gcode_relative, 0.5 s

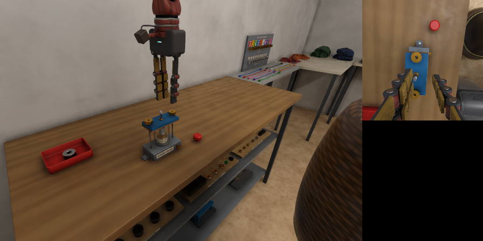R 524 291 212, 1 1 -100, -94 -35 -1, 35. Camera 52 501 409, 77 -42 -49, -47 -88 1

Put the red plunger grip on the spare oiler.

G91 G1 X0.4 Y-81.5 Z-34.8 A-0.2 B0.0 C54.2 S48.2
